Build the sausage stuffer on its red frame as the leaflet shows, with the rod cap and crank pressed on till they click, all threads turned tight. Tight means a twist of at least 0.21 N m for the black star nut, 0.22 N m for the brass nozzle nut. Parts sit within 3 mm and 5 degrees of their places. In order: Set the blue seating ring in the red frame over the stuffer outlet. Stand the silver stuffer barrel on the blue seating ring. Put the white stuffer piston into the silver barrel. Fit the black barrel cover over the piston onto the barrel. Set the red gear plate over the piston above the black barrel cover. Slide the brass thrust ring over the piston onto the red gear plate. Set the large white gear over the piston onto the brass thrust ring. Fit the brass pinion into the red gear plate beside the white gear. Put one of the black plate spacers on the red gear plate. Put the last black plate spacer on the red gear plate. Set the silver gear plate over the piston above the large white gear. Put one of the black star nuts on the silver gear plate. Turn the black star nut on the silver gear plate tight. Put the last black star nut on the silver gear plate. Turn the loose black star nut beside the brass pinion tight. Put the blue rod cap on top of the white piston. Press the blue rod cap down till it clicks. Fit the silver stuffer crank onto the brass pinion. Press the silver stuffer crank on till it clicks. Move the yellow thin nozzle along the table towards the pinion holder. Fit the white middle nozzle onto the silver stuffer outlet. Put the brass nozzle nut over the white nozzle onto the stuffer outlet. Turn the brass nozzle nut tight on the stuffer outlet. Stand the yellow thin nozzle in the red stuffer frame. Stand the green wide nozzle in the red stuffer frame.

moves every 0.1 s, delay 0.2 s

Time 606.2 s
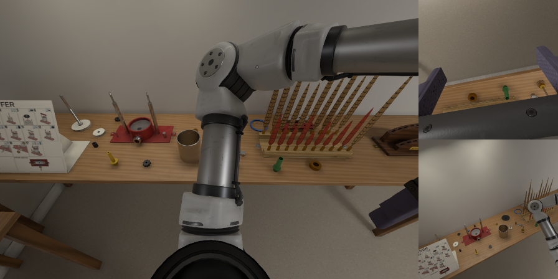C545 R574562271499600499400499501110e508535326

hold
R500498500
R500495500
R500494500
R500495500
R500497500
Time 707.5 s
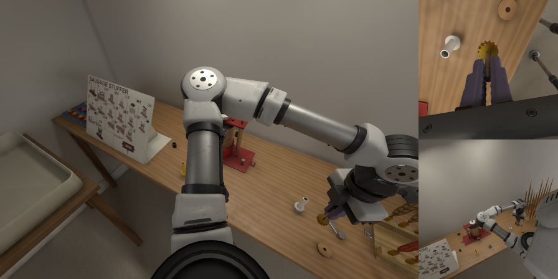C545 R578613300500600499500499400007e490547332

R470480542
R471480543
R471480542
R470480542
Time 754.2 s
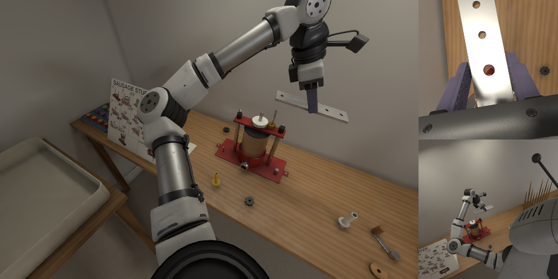C545 R573566349540591488464503407044e474558331

B505521500
B504517499
B503513500
B502509500
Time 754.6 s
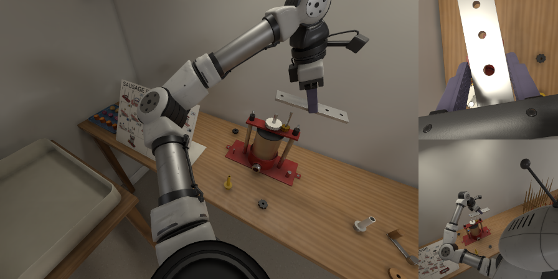C545 R573566349540591488464503407044e473558331

B501505500
hold
hold
hold
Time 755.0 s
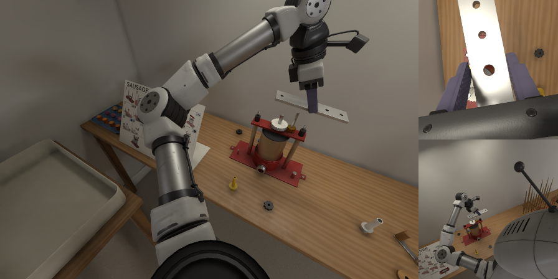C545 R573566349540591488464503407044e474558331

hold
hold
R499495500
R496491502499501499500
R487488506498504498500
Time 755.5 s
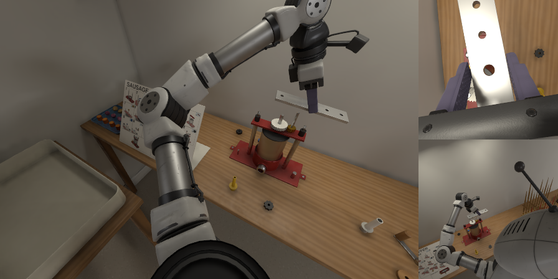C545 R573566349540591488464503407044e474558331

R477489510497506496500
R469491514496508494500e483508496
R467492515496509493500e480503493
R472497513497508495500e484502494
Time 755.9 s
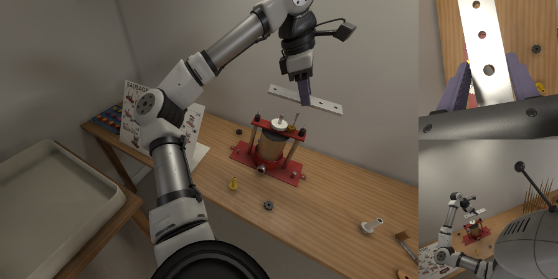C545 R564561352544588481457502410044e470560330

R480501509498505496500
R489504505
R495505502499501499500
hold
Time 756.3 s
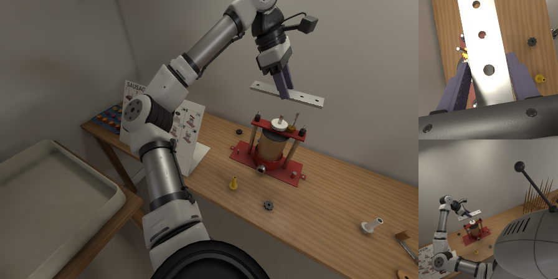C545 R555561357547584474450502414044e464562329

hold
R501500500
hold
R500500500
hold
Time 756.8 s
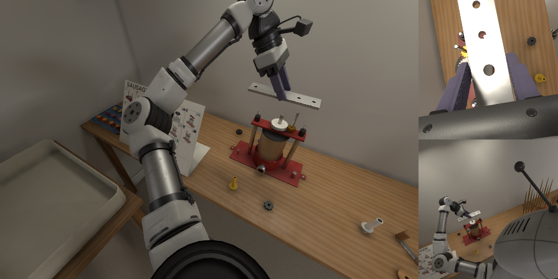C545 R555562357547584474449501414044e464563329

hold
R503504503
R508511508
R515521515
R520529521500501500500
R522531522
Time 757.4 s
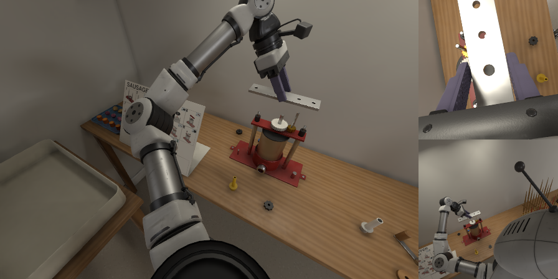C545 R557564358547584474449501414044e465564329

R520529520
R513521513
R506514507
R501508503
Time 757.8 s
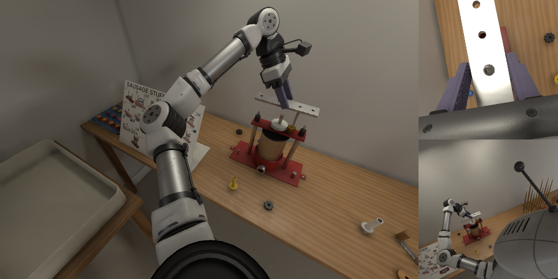C545 R566578367547584473448501414044e474570333

R500506501
hold
hold
hold
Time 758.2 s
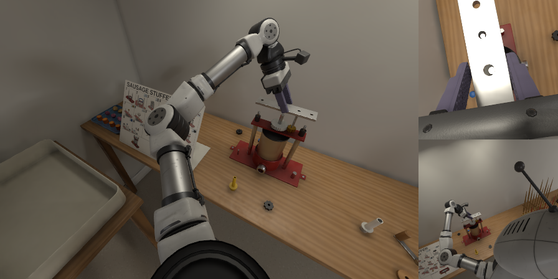C545 R567582369547584473449501414044e474571333

R500495499
R499489498
R494482494
R487478488
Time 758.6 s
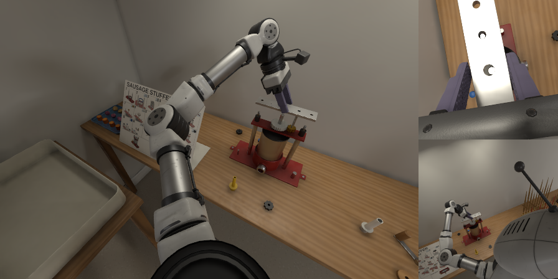C545 R566580368547584473449501414044e474570333

R481472482
R479469478
R481472480500499500500
R485479484
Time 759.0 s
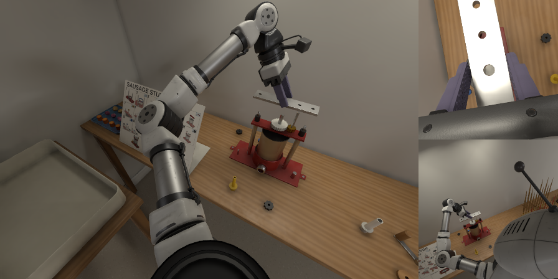C545 R560569362547584474449502414044e468566331

R491486490
R495491495
R498496497
hold
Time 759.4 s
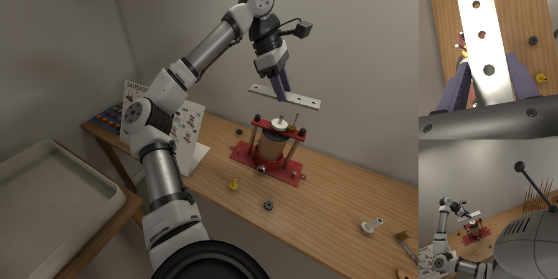C545 R555563357547584474450502414044e465563329

hold
hold
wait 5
R503503502
R506507506
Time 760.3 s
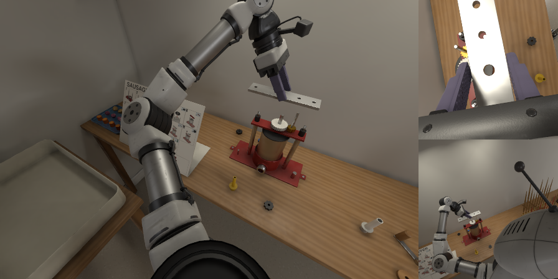C545 R555562357547584474449502414044e464563329

R511515511499501499500
R515521515498501498500
R518527519498500498500
R519528520498500498500
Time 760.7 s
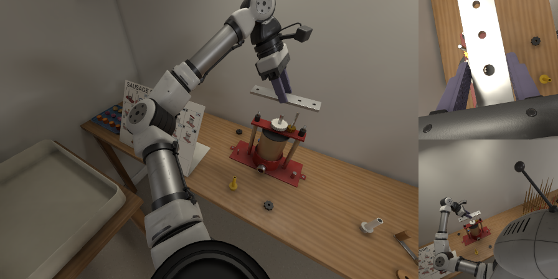C545 R559568361548583472449501414044e468566331

R516524517
R512518513499500499500
R507512507
R503509503
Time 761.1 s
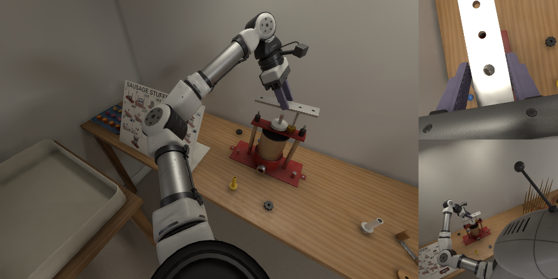C545 R566578368550582470448500414044e474571333

R500506501
R499505500
hold
hold
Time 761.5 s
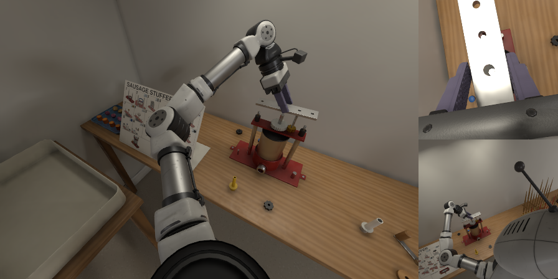C545 R567582369550581470448500414044e474573334

hold
R500505500
R500511500
R500517500
R499519500
